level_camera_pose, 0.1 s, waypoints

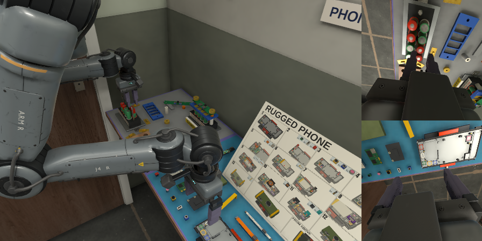R 45 571 389, 0 100 0, 51 0 -86, 94. L -225 592 921, 0 100 0, 86 0 51, 24. Base. Camera 1497, -1 60 80, 100 2 0
R511643347500600500551500414094 L444648480500600500586500551024 B500500500

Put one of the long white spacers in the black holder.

R512643347 L456650493500600500586500551028
